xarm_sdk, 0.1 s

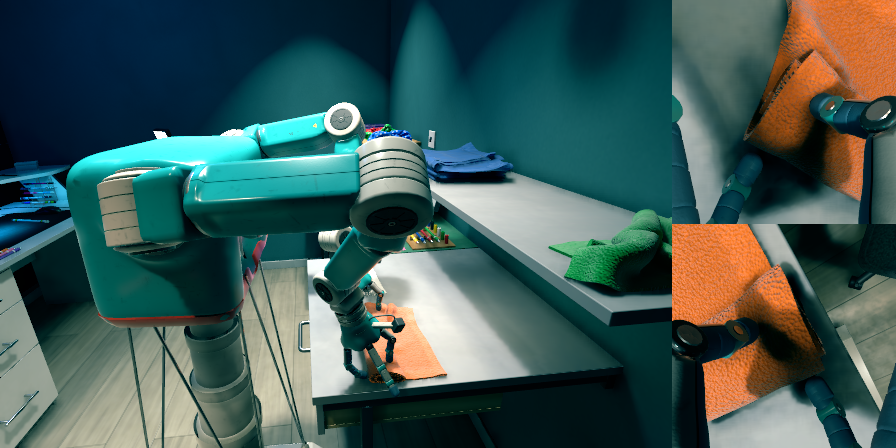R 370 -143 781, 35 0 -94, -90 -27 -33, 47, tips 0 -30 123, 96 0 109, 0 30 123, -96 0 109. L 380 67 781, 34 -2 -94, 89 -32 33, 47, tips 0 30 123, 91 0 113, 0 -30 123, -96 0 108. Base. Camera 276 -725 1298, 4 94 -33, 100 -5 -3
right.set_servo_cartesian([370.5, -143.1, 781.1, -160.4, -5.2, -75.3])
right.set_gripper_position(314)
right.move_thumb(0.0, -29.9, 123.1)
right.move_index(95.9, 0.0, 108.9)
right.move_middle(0.0, 30.0, 123.5)
right.move_ring(-96.0, 0.0, 108.8)
left.set_servo_cartesian([380.2, 66.9, 780.6, 160.8, -5.3, 72.0])
left.set_gripper_position(318)
left.move_thumb(0.0, 30.3, 123.2)
left.move_index(90.7, 0.0, 113.3)
left.move_middle(0.0, -30.2, 123.2)
left.move_ring(-96.1, 0.0, 108.3)
base.move(0.0, 0.0, 0.0)

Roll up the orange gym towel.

right.set_servo_cartesian([373.4, -143.3, 772.6, -160.9, -5.2, -75.3])
right.move_index(96.3, 0.0, 108.7)
right.move_middle(0.0, 30.2, 123.4)
right.move_ring(-96.2, 0.0, 108.7)
left.set_servo_cartesian([383.2, 66.7, 773.2, 161.2, -5.2, 71.9])
left.set_gripper_position(320)
left.move_thumb(0.0, 30.4, 123.2)
left.move_index(93.7, 0.0, 110.5)
left.move_middle(0.0, -30.6, 123.1)
left.move_ring(-96.0, 0.0, 108.5)
